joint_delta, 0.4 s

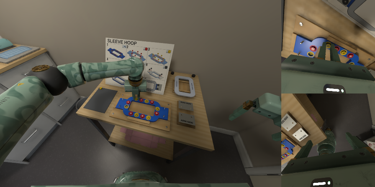R joints 129 100 -105 140 -128 128 -148, 290 -389 157, 0 0 -100, -59 -81 0, 110. L joints 93 12 -94 81 116 -101 100, 516 22 39, 0 0 -100, 0 -100 0, 14. Torso joints 289. Base. Head -1 48. Camera 164 -1 472, 66 -1 -75, -1 -100 0

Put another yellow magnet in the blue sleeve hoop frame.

L499499500498500500499515
